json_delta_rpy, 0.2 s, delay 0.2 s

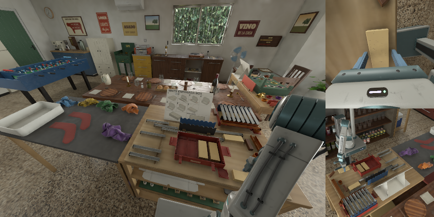R 369 -255 43, 1 0 -100, -100 8 -1, 70. Base. Camera 9 167 726, 79 16 -59, 20 -98 0

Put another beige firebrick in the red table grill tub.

{"arm": {"grip": 0.37}}
